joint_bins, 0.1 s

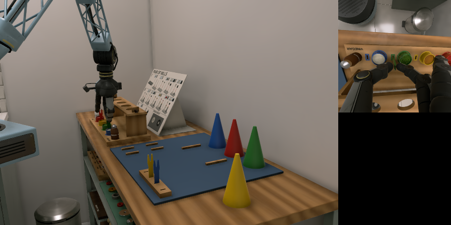R joints 11 35 30 111 -20 35 -30, 672 154 93, 5 10 -99, 51 86 11, 7, tips 0 -16 175, 30 108 170, 0 15 177, -30 96 176. Torso joints 525. Base. Camera -261 -901 411, 78 59 -22, 60 -80 -4

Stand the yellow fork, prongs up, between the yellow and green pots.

128 128 128 128 128 128 128 17 128 128 128 128 130 126 128 128 128 128 131 126 128 128 128 128
